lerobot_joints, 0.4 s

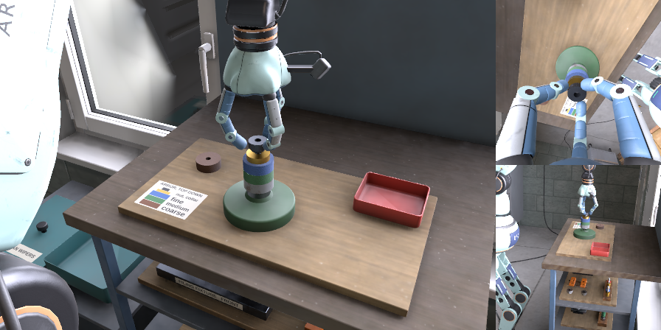R joints -5 17 107 -1 48 -168, 453 34 155, 0 -1 -100, -99 12 -1, 32, tips 0 -26 147, 20 2 144, -20 17 146. Torso joints 285. Base. Camera -65 -233 494, 73 40 -55, 47 -88 -3
{"j1.pos": -4.5, "j2.pos": 17.5, "j3.pos": 106.6, "j4.pos": -1.4, "j5.pos": 48.5, "j6.pos": -167.6, "grip.pos": 22, "thumb_x.pos": 0.0, "thumb_y.pos": -25.9, "thumb_z.pos": 146.5, "index_x.pos": 19.6, "index_y.pos": 1.8, "index_z.pos": 143.8, "middle_x.pos": -19.7, "middle_y.pos": 17.3, "middle_z.pos": 145.9, "t1.pos": 285.2, "forward.pos": 0.0, "left.pos": 0.0, "turn_left.pos": 0.0}

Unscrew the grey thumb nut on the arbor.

{"j1.pos": -4.8, "j2.pos": 17.8, "j3.pos": 106.9, "j4.pos": -1.4, "j5.pos": 47.8, "j6.pos": -167.1, "grip.pos": 22, "thumb_x.pos": 0.0, "thumb_y.pos": -25.3, "thumb_z.pos": 146.5, "index_x.pos": 18.9, "index_y.pos": 3.2, "index_z.pos": 143.7, "middle_x.pos": -19.3, "middle_y.pos": 17.8, "middle_z.pos": 146.0, "t1.pos": 285.1, "forward.pos": 0.0, "left.pos": -0.1, "turn_left.pos": 0.0}
